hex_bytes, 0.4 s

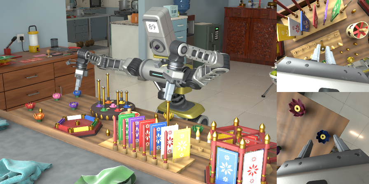R -374 614 2179, -21 98 0, 0 0 100, 70. L 121 464 1484, -21 98 -6, -26 0 96, 18. Base. Camera 680, 0 29 96, 100 1 0

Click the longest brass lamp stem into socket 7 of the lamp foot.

8008008008008008005D17F880683B800800800D74800800800
